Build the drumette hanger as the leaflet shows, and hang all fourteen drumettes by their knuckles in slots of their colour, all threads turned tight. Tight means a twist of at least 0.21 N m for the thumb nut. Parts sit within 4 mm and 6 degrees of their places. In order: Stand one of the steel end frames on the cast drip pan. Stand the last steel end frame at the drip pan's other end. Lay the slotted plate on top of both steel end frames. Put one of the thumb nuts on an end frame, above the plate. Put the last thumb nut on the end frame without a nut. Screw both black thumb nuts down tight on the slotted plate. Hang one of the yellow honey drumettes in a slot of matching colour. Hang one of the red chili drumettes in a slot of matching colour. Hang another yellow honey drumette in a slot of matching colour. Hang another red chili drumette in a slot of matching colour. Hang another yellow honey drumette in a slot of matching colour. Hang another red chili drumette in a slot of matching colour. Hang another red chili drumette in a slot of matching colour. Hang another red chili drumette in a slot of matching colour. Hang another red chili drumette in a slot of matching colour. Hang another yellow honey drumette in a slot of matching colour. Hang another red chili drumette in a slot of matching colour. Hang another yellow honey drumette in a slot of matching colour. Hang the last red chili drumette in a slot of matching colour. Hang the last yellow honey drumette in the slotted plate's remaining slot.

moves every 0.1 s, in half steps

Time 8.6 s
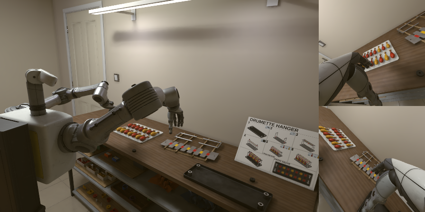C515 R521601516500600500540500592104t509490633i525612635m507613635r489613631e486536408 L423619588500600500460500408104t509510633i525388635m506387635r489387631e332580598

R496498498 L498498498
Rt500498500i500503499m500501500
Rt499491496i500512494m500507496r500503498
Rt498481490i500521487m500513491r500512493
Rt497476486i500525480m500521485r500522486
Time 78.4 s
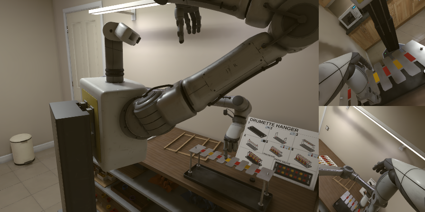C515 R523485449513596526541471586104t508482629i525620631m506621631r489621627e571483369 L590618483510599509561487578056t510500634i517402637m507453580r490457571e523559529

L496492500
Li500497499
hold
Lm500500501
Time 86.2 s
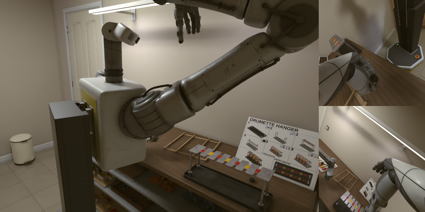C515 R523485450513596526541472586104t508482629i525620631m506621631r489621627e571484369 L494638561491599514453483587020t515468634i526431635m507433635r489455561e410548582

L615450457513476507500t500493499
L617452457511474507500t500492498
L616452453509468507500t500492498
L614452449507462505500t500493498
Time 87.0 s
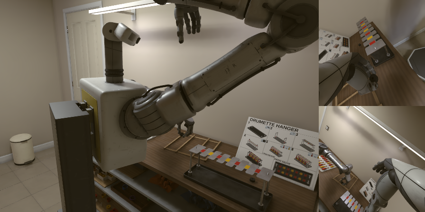C515 R523485450513596526541471586104t508482629i525620631m506621631r489621627e571483369 L539619538477597513418474550020t515468634i525431635m507433635r489454560e451561583

L561474398490454475500t500489497i499506498
L551482397489460473500t500490497
L538494406491470473500t500490497
L527508423494478476500t500489498
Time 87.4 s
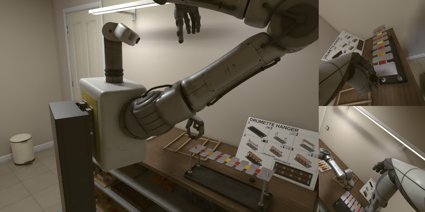C515 R523485449513596526541471586104t508482629i525620631m506621631r489621627e571483369 L551615518492600502404492526020t516468634i525431635m506433635r489454560e461573578

L515522448497486484500t500489498
L505528469499492490500t500489498
L499520488t500489497i500506499
L496508496t500489497
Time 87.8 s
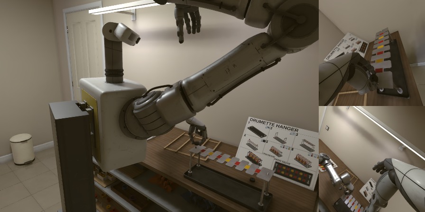C515 R523485449513596526541471586104t508482629i525620631m506621631r489621627e571483369 L554620510500600500402500519020t515468634i525431635m506433635r489454560e463583574

Lt499489497
Lt499490497
Lt499490497
Lt499490497
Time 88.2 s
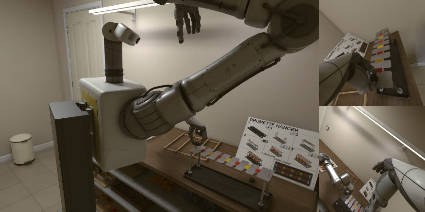C515 R523485449513596526541471586104t508482629i525620631m506621631r489621627e571483369 L553620510500600500402500519019t516468634i526431636m506433635r489454560e463583574

Lt499489497
L498500500t499489497
Lt499489497
Lt499489497
Lt499489497
Lt499489497m500504499
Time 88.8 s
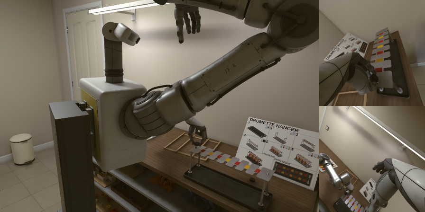C515 R523485449513596526541471586104t508482629i525620631m506621631r489621627e571483369 L553620510500600500402500519019t516468634i526431636m506433635r489454560e463583574

L496500500498500502500t499489497
L496502502498500504500t499490497
L496504502498500504500t499490497
L496506500t499490497
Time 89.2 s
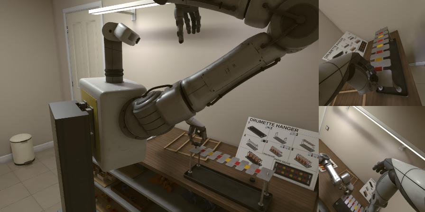C515 R523485449513596526541471586104t508482629i525620631m506621631r489621627e571483369 L553621511497600499402498519019t516468634i526431636m506433635r489454560e463583574

L496508498t499490497
L496508498502500496500t499490497e496504498
L498508498t499490497i498507498
L498508498502500496500t499490497
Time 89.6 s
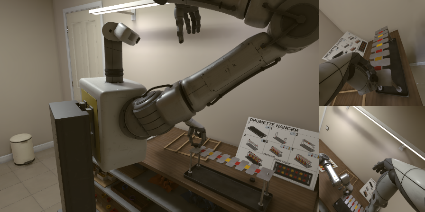C515 R523485449513596526541471586104t508482629i525620631m506621631r489621627e571483369 L553623511499600500402499519019t516468634i526431636m506433635r489454560e462584574

L498506498t499490497
Lt499489497
Lt498489497
Lt498489497
Lt498489497
Lt498489497
Rt500502501i501498501m500499501r500490502 Lt498489497
Rt500505503i501495503m500496502r499462500 Lt498489497
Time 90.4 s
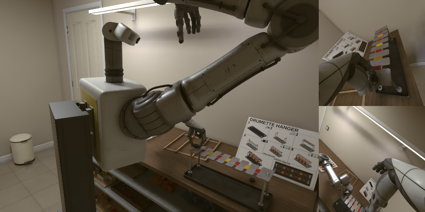C515 R523485449513596526541471586104t508482629i525620631m506621631r489619627e571483369 L553624511500600500402500519019t516468634i525432636m506433635r489454560e461585574

Rt501508504i501493504m501493504r499431476 Lt498489497
Rt501508504m501493504r500436448 Lt498489497
Rt500504502r504463451 Lt498489497
Rm500498501 Lt498489497
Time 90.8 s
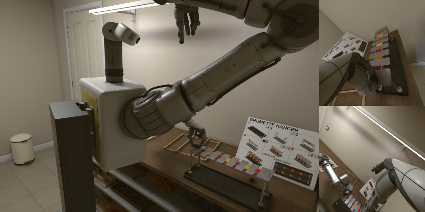C515 R523485449513596526541471586104t509490633i526613635m507613635r489544583e571483369 L553624511500600500402500519019t516468634i525432636m506433635r489454560e461585574

Lt498489497
Rr500500494 Lt498489497
Rr500501495 L498500500500524502500t497489497
L498500498500568502500t497489497
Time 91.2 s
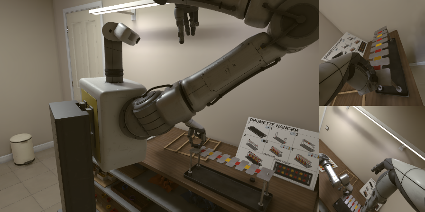C515 R523485449513596526541471586104t509490633i526613635m507613635r489543572e571483369 L553624511500600500403499525019t516468634i525432636m506433635r489454560e461583574

L496500500500600500500t497489497
L496500500498610500500t497489497
L498498500496590500500t498494498i500503499m500502499
L500498498496550500500t500499500i500501500m500500501
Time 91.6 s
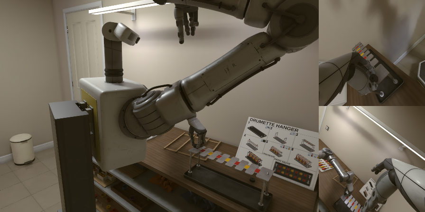C515 R523485450513596526541471586104t509490633i526613635m507613635r489544571e571483369 L553624511500600500441500581019t515468634i525432635m506434635r489454560e466566579

Lt500501500i500499500m500499500
Lm500499500
Lt500501500i500499500m500499500
Lt500501500i500499500m500498500
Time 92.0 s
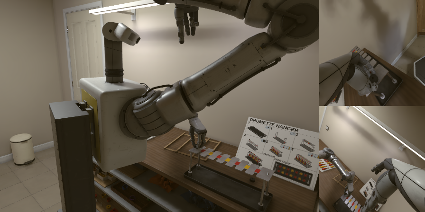C515 R523485449513596526541471586104t509490633i526613635m507613635r489544571e571483369 L553624511500600500447500585023t515470634i526430636m506432635r489454560e467565578

Lt499504500i500495500m500495500
Lt499505500i500494500m500491500r500502505
Lm500493500r500503507
Lt500501500r500503507
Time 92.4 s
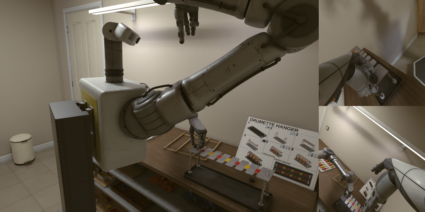C515 R523485449513596526541471586104t509490633i526613635m507613635r489544571e571483369 L553624511500600500447500585032t515474634i526425636m506426635r489455563e467565578

Lr500501506
hold
Lr500499503
hold
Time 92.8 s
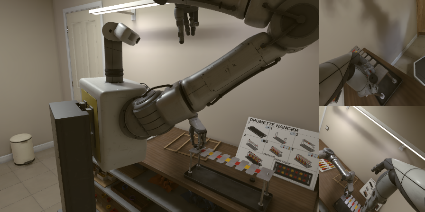C515 R523485449513596526541471586104t509490633i526613635m507613635r489544571e571483369 L553624511500600500447500585034t515474634i526424636m506423635r489456571e467565578

Lt500501500
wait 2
L498478498
L498456498
L503442492
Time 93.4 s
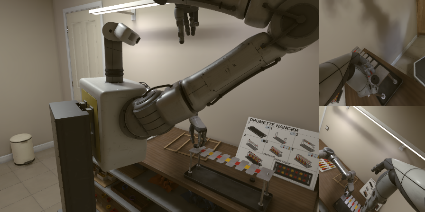C515 R523485450513596526541471586104t509490633i526613635m507613635r489544571e571483369 L553620511500600500447500585035t514475634i526424636m506423635r489456571e467563579

L508442481
L523446462
L535448441
L542454428
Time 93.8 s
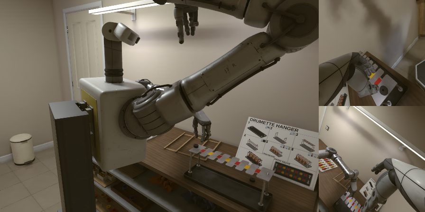C515 R523485450513596526541471586104t509490633i526613635m507613635r489544571e571483369 L557609504500600500447500585035t514475634i526424636m506423635r489456571e474558577

L541458426
L534464437
L526472453
L512484475
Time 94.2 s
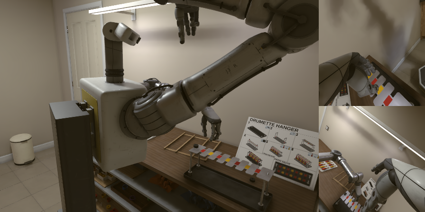C515 R523485449513596526541471586104t509490633i526613635m507613635r489544571e571483369 L565602491499600500447500585035t514475634i526424636m506423635r489456571e487556570

hold
L496498500
hold
B500501501
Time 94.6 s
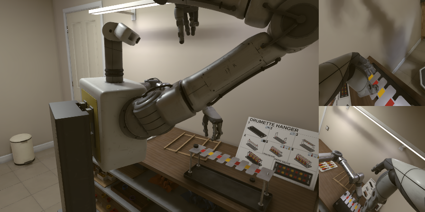C515 R523485449513596526541471586104t509490633i526613635m507613635r489544571e571483369 L565601490499600500447500585035t514475634i526424636m506423635r489456571e488555570

B503508509
B508521523
B513535539
R490500525498500500500 B516547552
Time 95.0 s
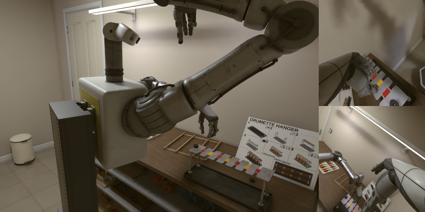C515 R522485455511596527538470588104t509490633i526613635m507613635r489544571e573483385 L562601498499600501443499582035t514475634i526424636m506423635r489456571e477555580

B517555560
B518557562
B517554559
B515545550
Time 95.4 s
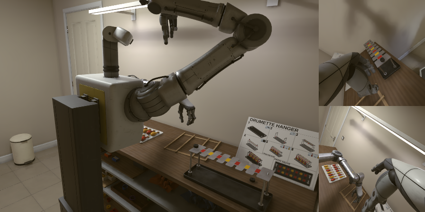C515 R508485495507596527522472593104t509490633i526613635m507613635r489544571e572483429 L541602543500600499430501571035t514475634i526424636m506423635r489456571e444555606

B511532537
B506517520
hold
hold
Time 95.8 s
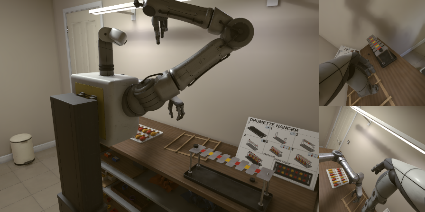C515 R499485511504596528514472595104t509490633i526613635m507613635r489544571e570484446 L527601562500600499424501565035t514475634i526424636m506423635r489456571e430555614

hold
hold
hold
hold
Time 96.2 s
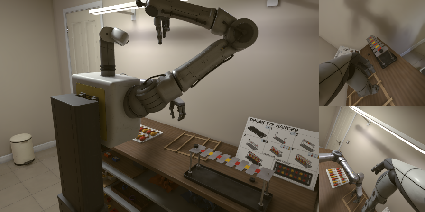C515 R500485509504596528514471595104t509490633i526613635m507613635r489544571e570483447 L528601560500600500424500565035t514475634i526424636m506423635r489456571e430555614

hold
hold
hold
hold
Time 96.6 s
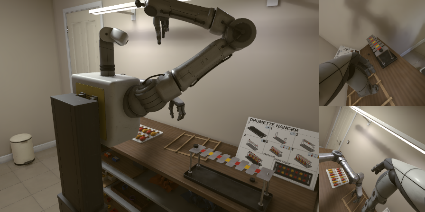C515 R500485509504596528514471595104t509490633i526613635m507613635r489544571e570483447 L528601561500600499424500565035t514475634i526424636m506423635r489456571e430555614

R514500495498500500500t500503501i500497501m500498500
R533504493494498499500t501506501i500494501m500494500
R561518484490496499500t501509501i500491501m500491500
R582536478488494499500t502510500i500490500m500490500
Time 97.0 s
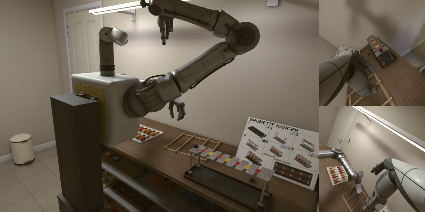C515 R507486508504597525513475596094t510496634i526606636m507607635r489544571e573489443 L528601561500600499424500565035t514475634i526424636m506423635r489456571e430555614

R596552473486494499500t502509500i500491499m500489500
R600562473484494497500t502509500i500491499m500489500
R598566475486494497500t502509500i500491500m500489500
R594568477486494497500t502510500i500490500m500489500
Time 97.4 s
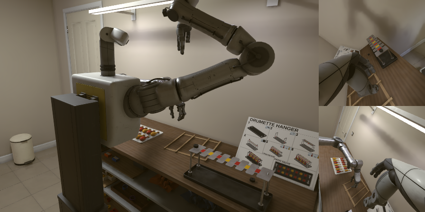C515 R528499502503599515508485599070t512507634i526594635m507593635r489544571e580506426 L528601560500600499424500565035t514475634i526424636m506423635r489456571e430555614

R593572479486494497500t502510500i500489500m500489500
R591574480486494495500t502510500i500489500m500489500e499568426
R591578482486494495500t502509500i500490500m500495500e492558432
R589580484486492495500t501508500i500495500m500495500e489550441
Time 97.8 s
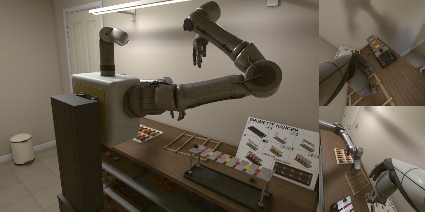C515 R548515497504600506503494600045t513520634i526580635m507581635r489544571e579519409 L528601560500600499424500565035t514475634i526424636m506423635r489456571e430556614

R587584486488492495500t500503500i500496500m500496500e489552447
R583586486488492495500t500503500
R581590488488492495500t500505499i500495499m500497499
R579592491489490495500t500501500i500499500m500499500
